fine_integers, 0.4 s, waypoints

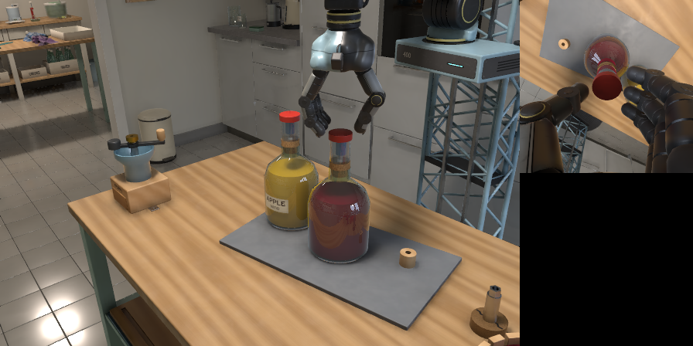R 773 432 302, -1 -2 -100, 72 -69 0, 50, tips 0 -37 176, 30 35 178, 0 36 178, -30 35 178. Camera 1283 1158 600, -38 -83 -42, -90 43 -5
77254,43187,30234,28799,12290,-288,4960,0,-3736,17589,3034,3529,17799,0,3554,17835,-3034,3548,17781

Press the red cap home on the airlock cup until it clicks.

77432,43100,30634,28910,12337,-253,3920,0,-3239,17538,3034,3075,17805,0,2967,17782,-3034,3195,17787
